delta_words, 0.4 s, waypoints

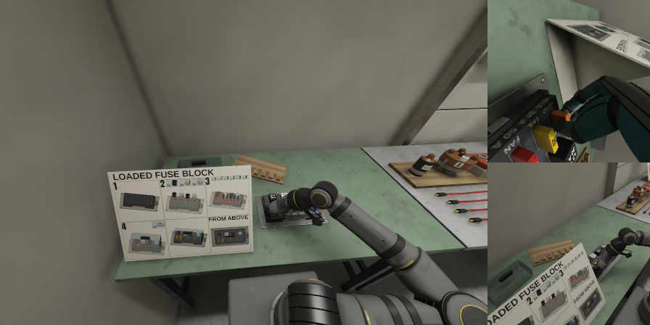R 110 536 352, -5 85 53, -98 7 -20, 2, tips 12 31 104, 17 47 104, 1 45 104. Base. Camera 596, 0 65 76, 100 0 0

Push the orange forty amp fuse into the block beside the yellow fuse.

R down 12 tipaway 0 close 2t504532482i499480490m504487493 B500500500
